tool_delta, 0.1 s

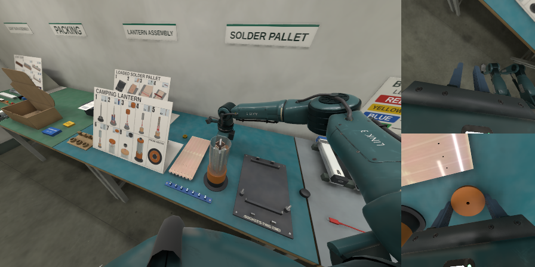R 107 486 466, -1 100 -1, 37 1 93, 72. L -506 283 131, 1 98 17, 100 -1 0, 25. Base. Camera 1279, 0 64 77, 100 0 0

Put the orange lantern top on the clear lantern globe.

R500500488500500500495 B500500500
